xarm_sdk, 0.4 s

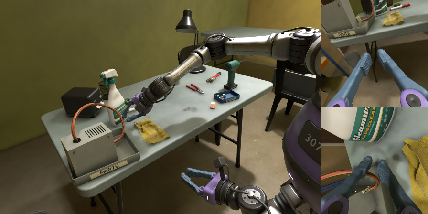R 689 -411 78, 72 -20 -67, -64 18 -74, 13. L 487 -80 30, 63 -75 -21, -77 -64 0, 14. Camera 582 389 548, -5 -88 -48, -99 9 -7
right.set_servo_cartesian([689.3, -411.1, 77.9, -131.9, 0.0, -106.0])
right.set_gripper_position(107)
left.set_servo_cartesian([486.5, -80.5, 29.7, 179.9, -78.0, -49.8])
left.set_gripper_position(116)

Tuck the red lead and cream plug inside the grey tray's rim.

right.set_servo_cartesian([660.0, -353.4, 89.4, -135.6, 0.2, -109.6])
left.set_servo_cartesian([486.5, -80.5, 30.1, 180.1, -78.0, -50.0])
